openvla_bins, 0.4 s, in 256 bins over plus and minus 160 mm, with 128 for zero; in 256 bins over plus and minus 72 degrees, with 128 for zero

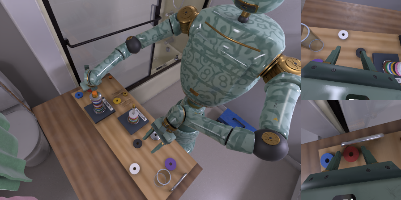R -387 -81 918, -44 16 88, 74 -49 46, 62. L -4 206 668, -64 70 32, -54 -70 47, 62. Base. Camera 1597, 11 -59 -80

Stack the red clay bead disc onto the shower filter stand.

128 128 128 128 128 128 88 128 128 128 128 128 128 144 128 128 128
